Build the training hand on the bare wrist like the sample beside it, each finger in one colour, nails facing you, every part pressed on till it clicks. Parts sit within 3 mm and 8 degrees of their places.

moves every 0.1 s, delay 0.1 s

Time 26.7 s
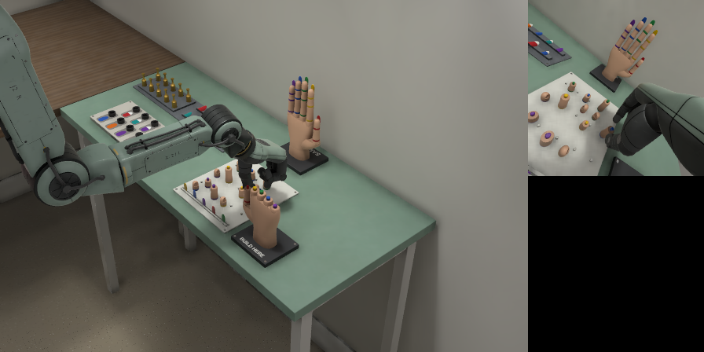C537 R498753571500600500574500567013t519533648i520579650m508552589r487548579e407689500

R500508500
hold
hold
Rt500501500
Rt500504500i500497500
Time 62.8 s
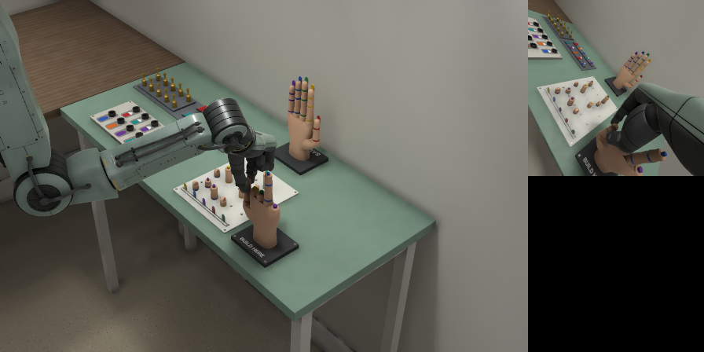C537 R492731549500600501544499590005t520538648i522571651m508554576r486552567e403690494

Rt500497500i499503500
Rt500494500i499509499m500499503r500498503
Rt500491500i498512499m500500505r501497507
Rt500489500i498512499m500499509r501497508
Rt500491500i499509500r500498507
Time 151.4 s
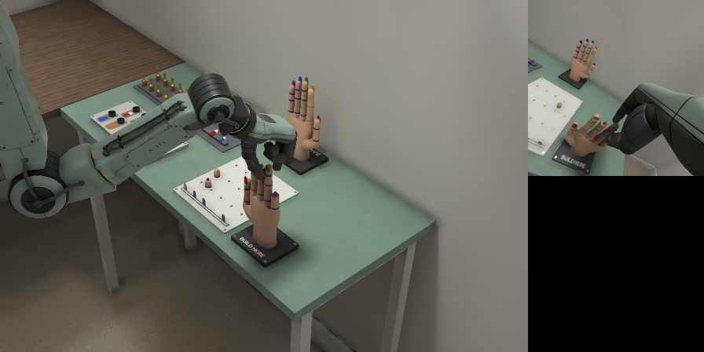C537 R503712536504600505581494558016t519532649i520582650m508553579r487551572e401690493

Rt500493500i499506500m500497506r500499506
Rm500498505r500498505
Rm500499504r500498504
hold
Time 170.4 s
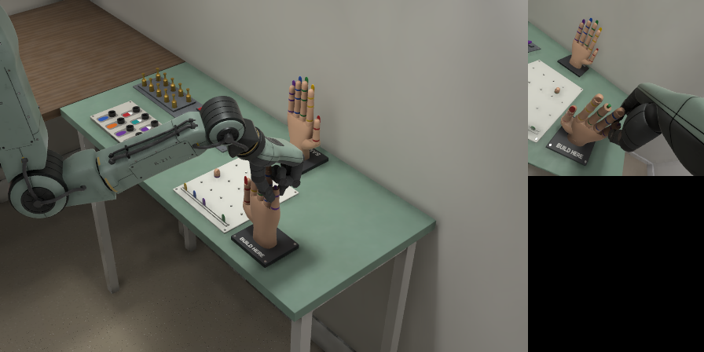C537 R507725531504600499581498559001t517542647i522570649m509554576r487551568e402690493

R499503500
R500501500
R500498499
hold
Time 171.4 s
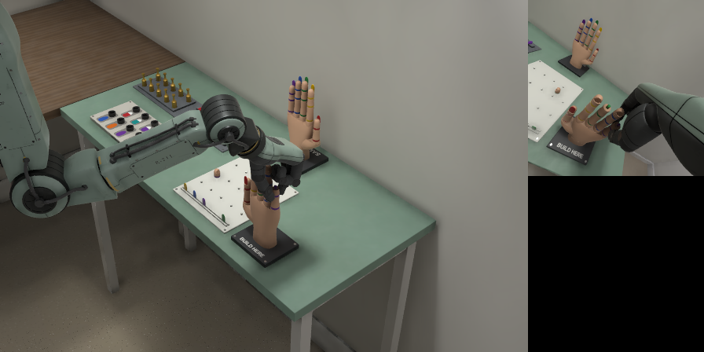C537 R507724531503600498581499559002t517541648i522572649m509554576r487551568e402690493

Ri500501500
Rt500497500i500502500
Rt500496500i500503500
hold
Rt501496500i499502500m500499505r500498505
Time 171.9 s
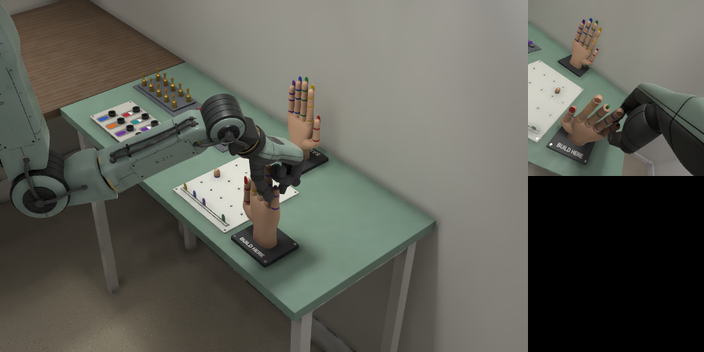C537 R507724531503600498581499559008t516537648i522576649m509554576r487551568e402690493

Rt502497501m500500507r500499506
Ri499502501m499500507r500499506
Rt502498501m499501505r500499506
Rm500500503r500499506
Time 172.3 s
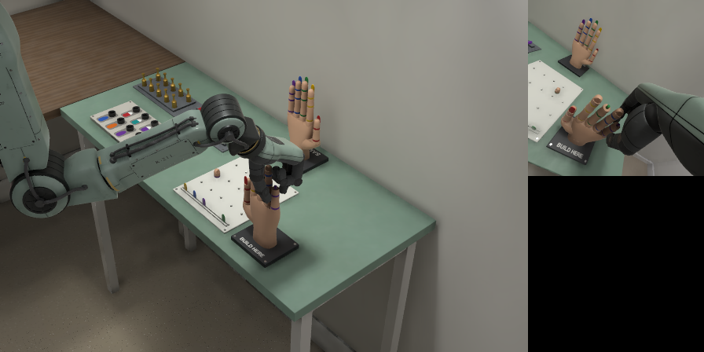C537 R507724531503600498581499559013t518534649i521579650m508553583r487550574e402690493

Rm500500503r500499504
R500498500t501503500i500498500m500499505r500500502
R500489500500501500500t500506500i500494500
R500478500t500506500r500500501
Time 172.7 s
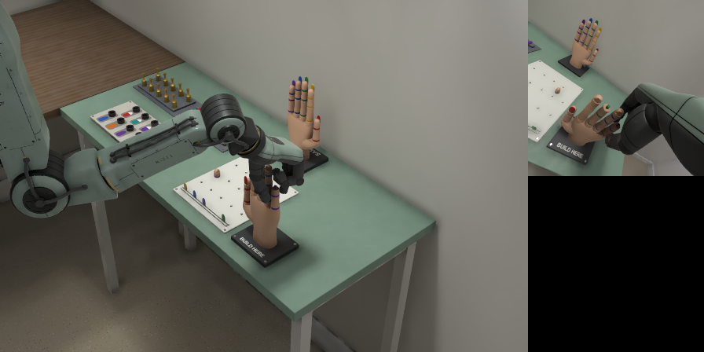C537 R506723531503600498581499559011t519535649i521578650m508553589r487549579e403690493

R499464501t501510497i501490497m500500499r500500499
R496456504500501501500t500501500i500498500m500500499r500499500
R488460515t500499500m499500500
R478472527500501501500m500500501r500500501
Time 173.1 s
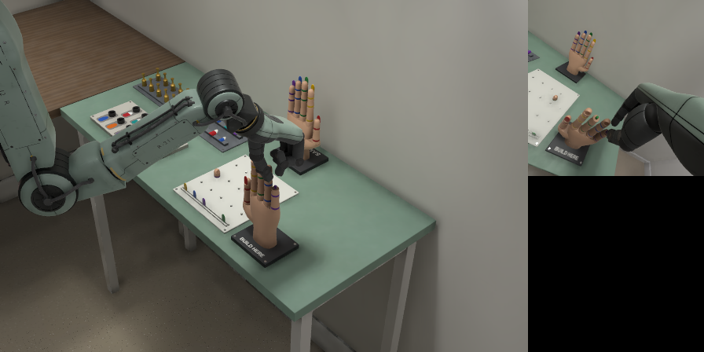C537 R505707533503600499582499558001t520541648i521571650m508552589r487548579e407689495

R473490532500501501500i500501500
R472506531501501501500
R474517527501501501500
R477522523
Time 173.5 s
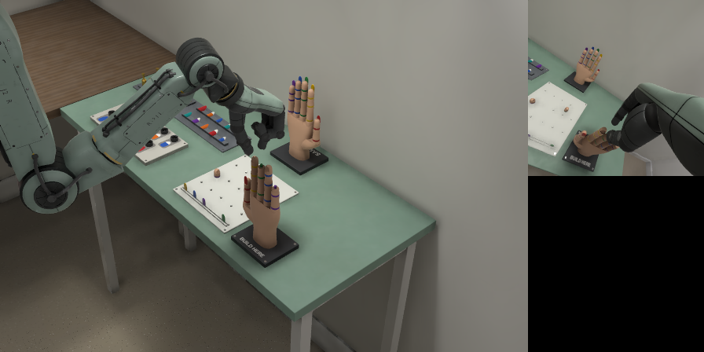C537 R494705546502600499583499556003t520540648i521573650m508552590r487548580e401690495

R478525521
R479526520501501500500
R479526520
R479526520
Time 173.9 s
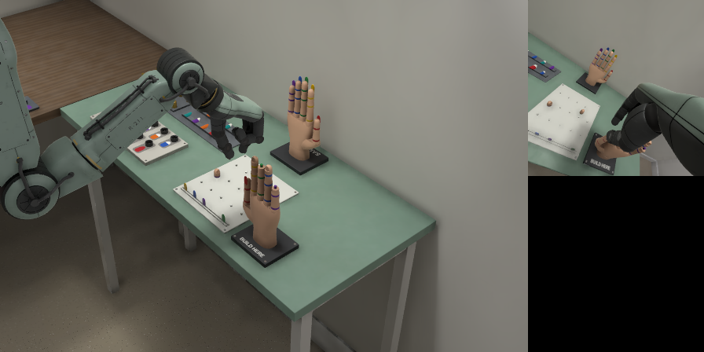C537 R485714554501600499583499555004t520540648i521573650m508552590r487548580e395690492

R479527519501501501500
R479527519
R479527519
R479526520
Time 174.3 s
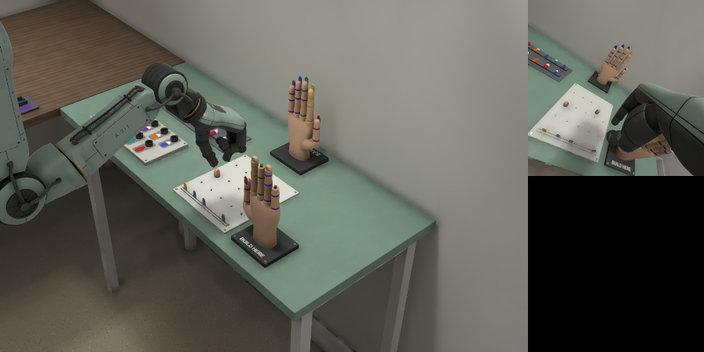C537 R474728564501600499584500554004t520540648i521573650m508552590r487548580e389690487

R478526520500501500500
R478526519
R479526519501501500500
R480526520
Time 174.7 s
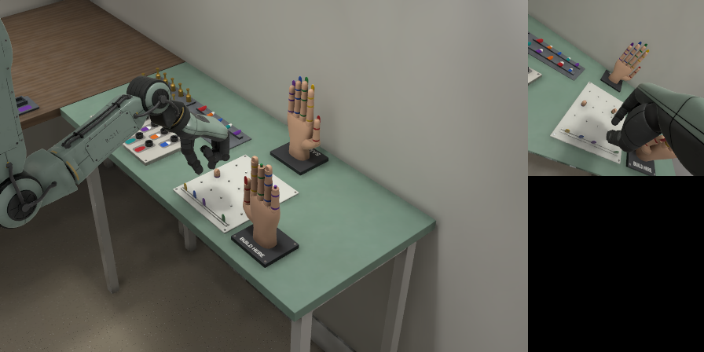C537 R466738572501600499584500554004t520540648i521573650m508552590r487548580e389690486

R479526520501501501500
R479526519
R483522516
R487516512
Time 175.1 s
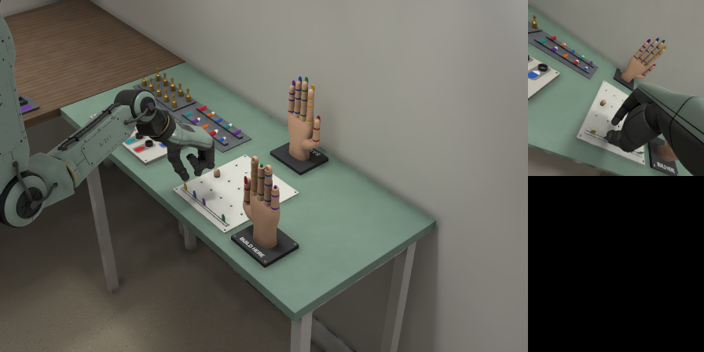C537 R457750580500600499585500552004t520540648i521573650m508552590r487548580e391690486

R493508506
R498502502
hold
hold
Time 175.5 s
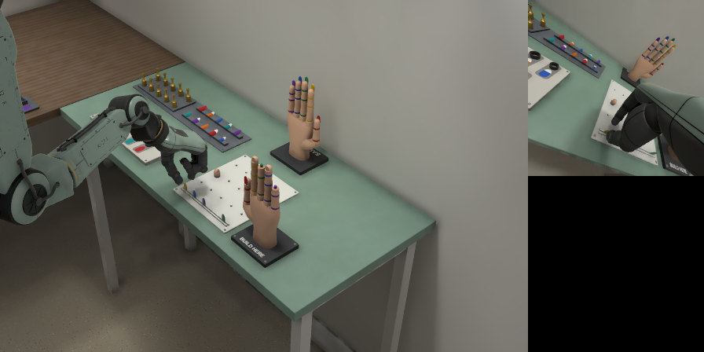C537 R453754584500600500585500552004t520540648i521573650m508552590r487548580e392690487

hold
R500505500
R500509500
R500510500
R500509500
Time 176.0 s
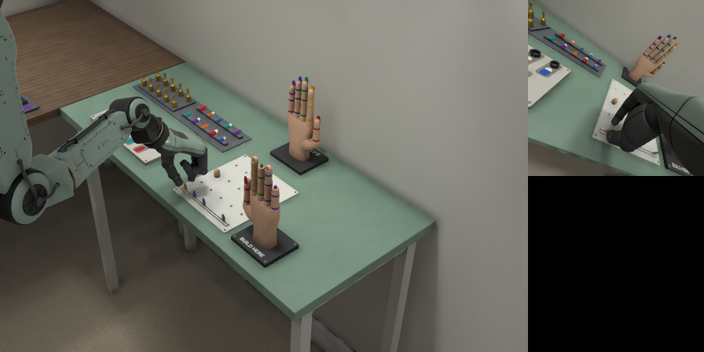C537 R453757584500600500585500552004t520540648i521573650m508552590r487548580e392690487

R500506500
hold
hold
Rt500501500i500498500
Rt500504500i501495500
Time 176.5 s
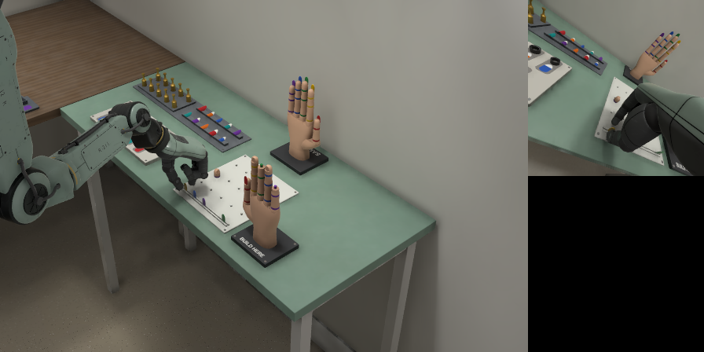C537 R453759584500600500585500552003t520540648i521572650m508552590r487548580e392690488

hold
Rt500504500i501495500
Rt500504500i500495500
Ri500495500
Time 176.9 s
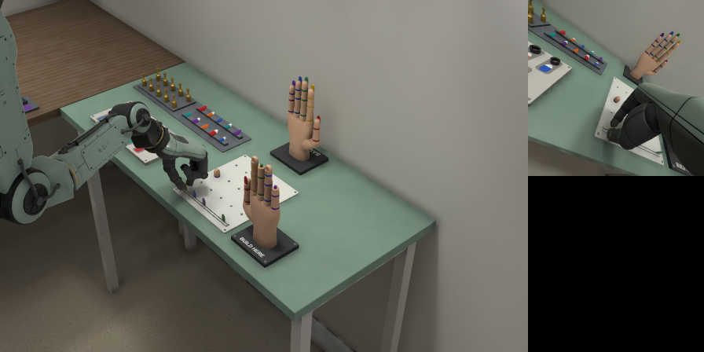C537 R453759584500600500585500552000t520545648i522566650m508552590r487548580e392690488

Rt499504500i500496500
Rt499502500
Rt500503499i501496498m500500499r500500499
Rt501505498i501493497m500499496r500500496
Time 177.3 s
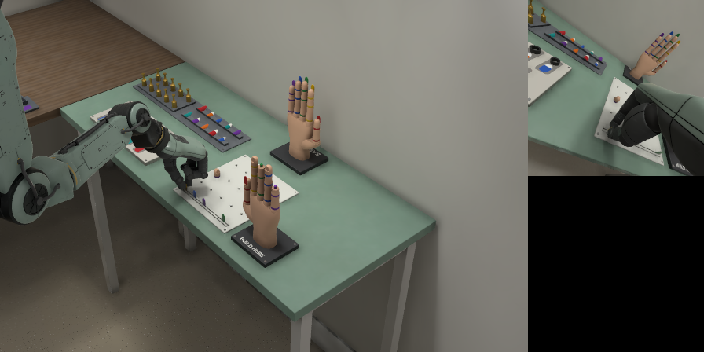C537 R453758584500600500585500552000t519546649i522564651m508552590r487548580e392690488

R500500500
R500496500t501506498i501493498m500500496r500500496
R501491499m500500496r500500497
R506484494m500500496r500500497
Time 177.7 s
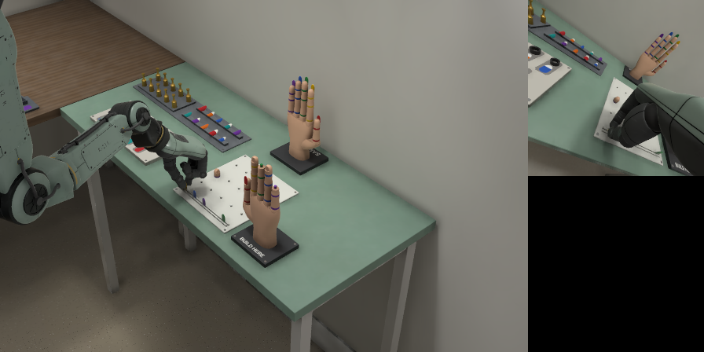C537 R453757583500600500585500552000t520547648i522563650m508552584r487549575e392690487

R511477489m500500496r500500497
R517469484500500499500m500500496r500501497
R520464480
R521461478500500499500m500501498r500501498
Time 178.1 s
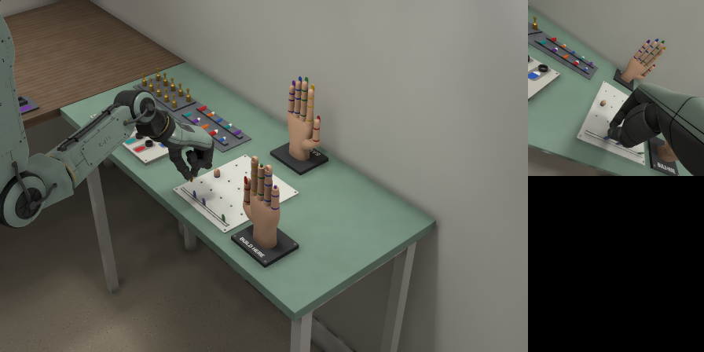C537 R460744577501600500585499552000t520547648i522563650m508552579r487549571e389690485

R522460479
R522460479499500498500m500501499r500501498
R523460479
R523460479499499499500
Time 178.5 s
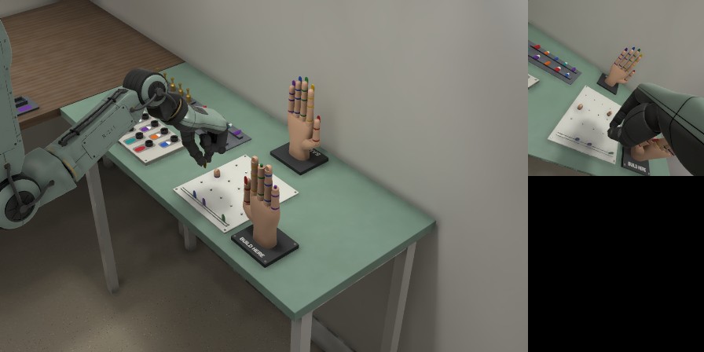C537 R470726567503600501585497553000t520547648i522563650m508553578r487550569e388690486

R522460479499499499500
R523462478499500499500
R524465477499500499500
R524473477499500499500
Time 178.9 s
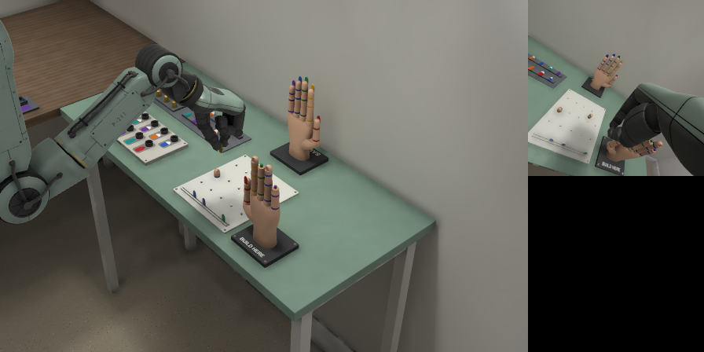C537 R480709558504600500584496554000t520547648i522563650m508553578r487551569e393690491

R524482478499500499500
R524490478500500499500
R523495478500500499500
R520498481499500499500
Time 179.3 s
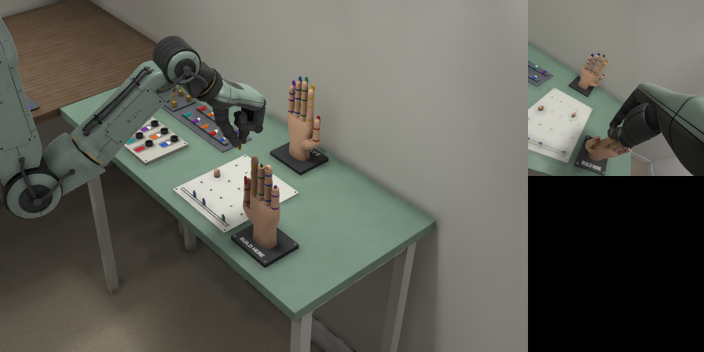C537 R491704548506600500584495554000t520547648i522563650m508553578r487551569e398690493

R516499485
R509500492
R502500498500500499500
R500500500
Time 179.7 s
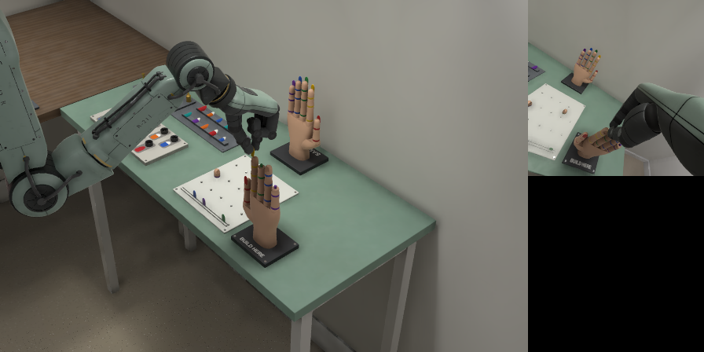C537 R495703544507600500584495554000t520547648i522563650m508553578r487551569e400690494

hold
hold
R500503499500501500500
R500505499501502500500
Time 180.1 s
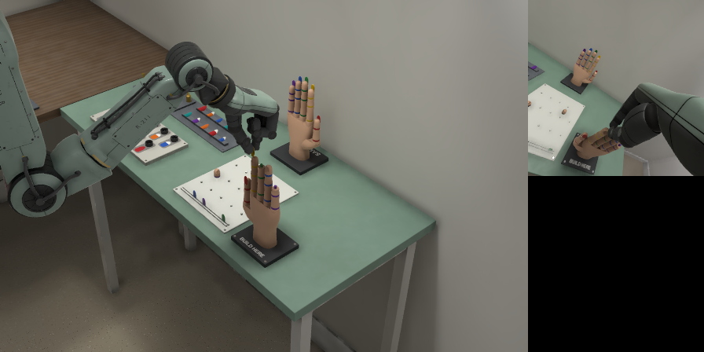C537 R495704543507600500584494554000t520547648i522563650m508553578r487551569e399690494

R499506499
R500506500
hold
Rt502506498i501494498
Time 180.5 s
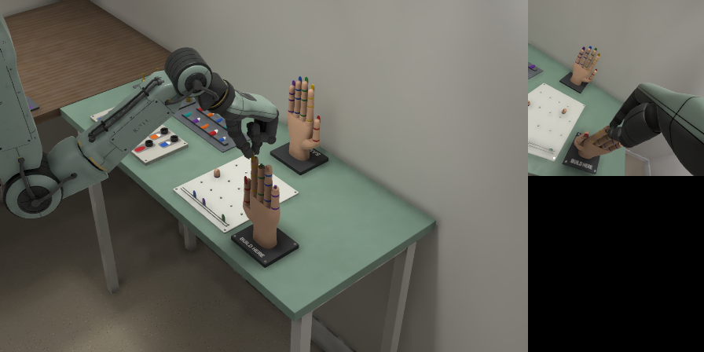C537 R495706543507600501585494553000t520547648i522563650m508553578r487551569e398690493

R500500500
hold
hold
R500501501
R501502501
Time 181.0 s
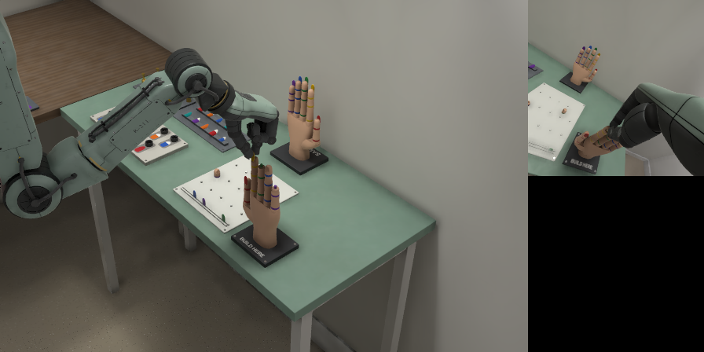C537 R495706543507600501585494553000t520547648i522563650m508553578r487551569e398690493

R501502501
R501502501
R500502500
R499502500
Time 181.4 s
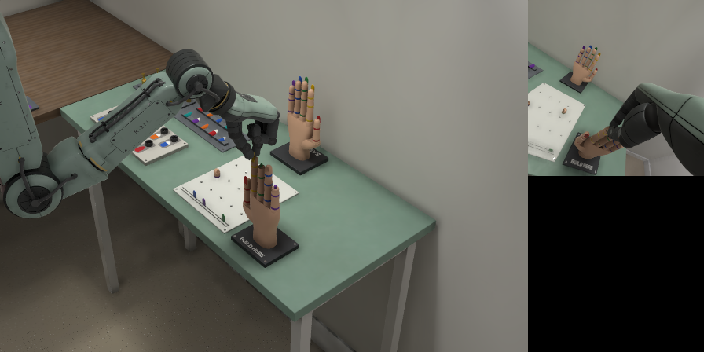C537 R495707544507600501585494553000t520547648i522563650m508553578r487551569e398690493

hold
R500501500
hold
hold
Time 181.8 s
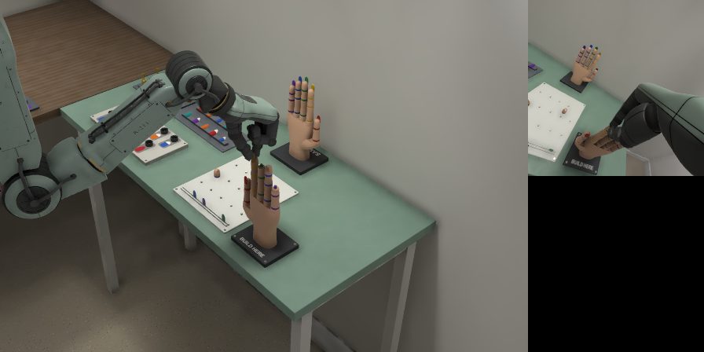C537 R495708544507600501585494553000t520547648i522563650m508553578r487551569e397690493

Rt502512496i502488496m500500501r500500501
Rt503520493i503480492
R500502500t504525490i505476489m500500499r500501500
R500504500i500476488r500501499
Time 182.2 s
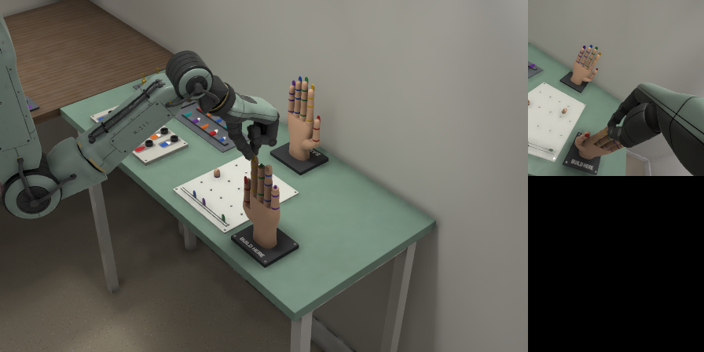C537 R495708544507600501585494553000t520549648i531559650m508553579r487551570e397690493

R501506500t504519492i497486493m500501498
R502509500i501486493r500500499
R502511501i502486493
R501511502m500500499r500500499
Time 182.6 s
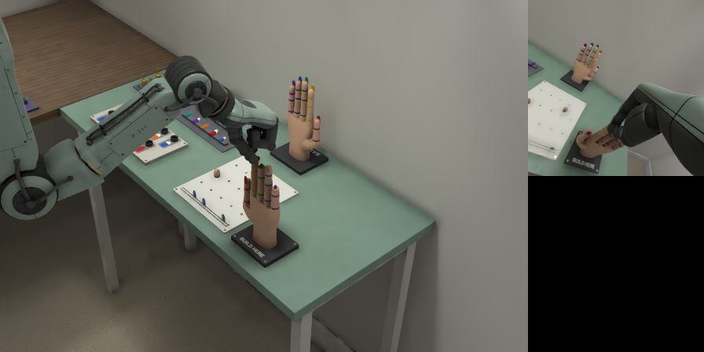C537 R495711543507600501585494552000t511554645i525550646m508554577r487551568e396690492

R501506502500500499500
R502503502
hold
Ri502492496
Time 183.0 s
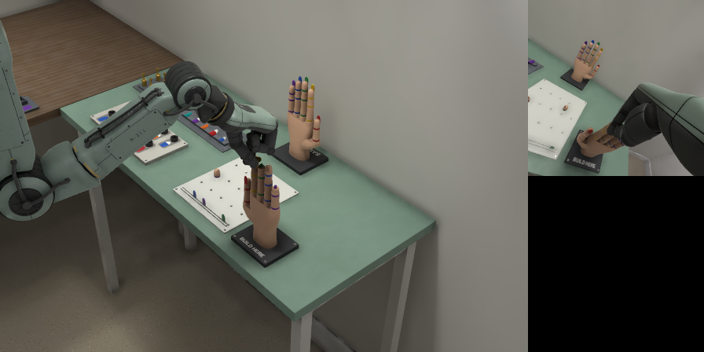C537 R495713543508600500585493552000t511555645i525546644m508554576r487551568e395690492

hold
Rt511518494i502491495
hold
R502503502t511519494
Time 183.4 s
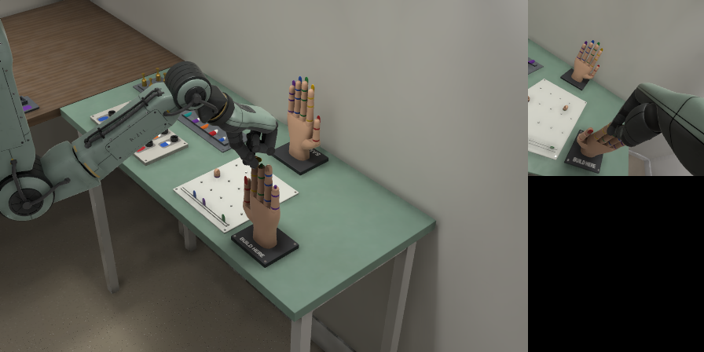C537 R495713543508600500585493552000t511555645i525545644m508554576r487551568e395690492

Rt511515495i501495497m500501498r500501498
R502500502t509507499i500502501m500501497r500501497
R502498503t508499501i499509504m500501497
Rt508498502i500510505m500499501r500500501
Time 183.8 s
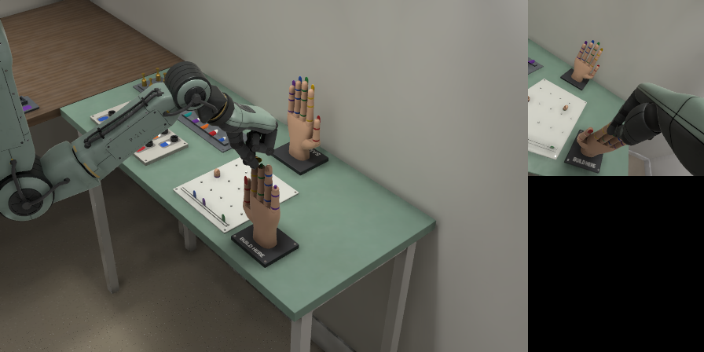C537 R495712543508600500585493552000t510554646i525548645m508555573r487552565e395690492

Rt508500501i499508503m500498505r500499504
Rt509510497i501498499m500498507r500498506
Rt510519493i502489494m500499504r500499503
Rt511521492i503487493m500501500
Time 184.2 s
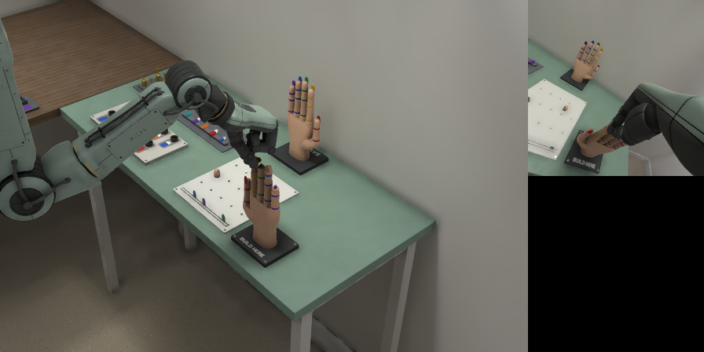C537 R495712543507600500585493552000t511554646i526546645m508553579r487551570e395690492

R501499502i502489494m500501498r500501498
R501498502m500501497
hold
Ri502490494r500500499
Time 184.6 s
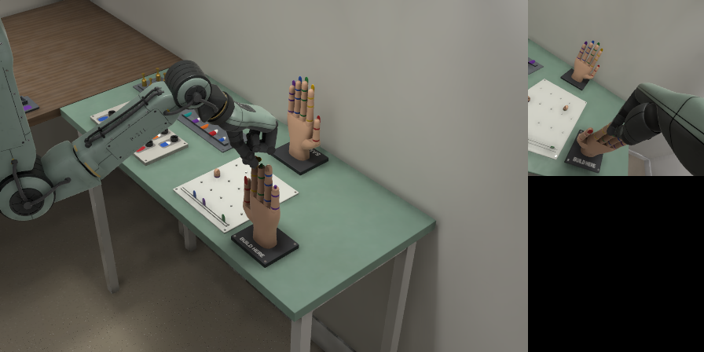C537 R495712543507600500585494552000t510555646i525545644m508554576r487552568e395690492

R502499502
Ri503491495m500500499
Rt509512497i501499500m500501497r500501497
Rt508504500i500506503
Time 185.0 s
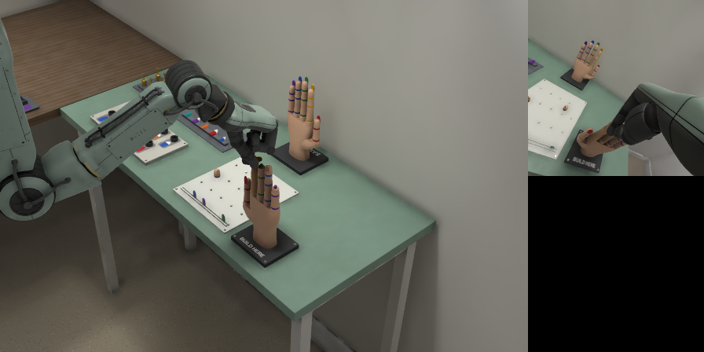C537 R495712543507600500585494552000t511555646i526546644m508555575r487552567e395690492

Rt507498501i499510504
Rt507498501i498509504m500499503r500499503
Rt508503499i500503501m500498506r500498505
Rt509514496i501495498m500498506r500498505
